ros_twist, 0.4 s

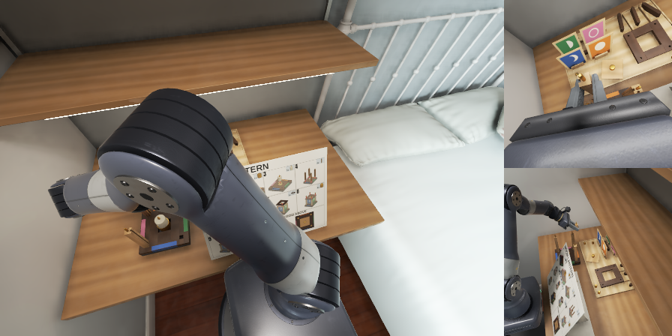R 456 382 222, 71 -9 -70, -13 -99 0, 17. Base. Camera 12 134 735, 58 -17 -80, -28 -96 0

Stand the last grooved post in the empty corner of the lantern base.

twist: {linear: {x: -0.186, y: -0.101, z: 0.022}, angular: {x: -0.03, y: -0.06, z: 0.08}}
gripper: {position: 0.000}
cmd_vel: {linear: {x: 0.000, y: 0.000}, angular: {z: 0.000}}
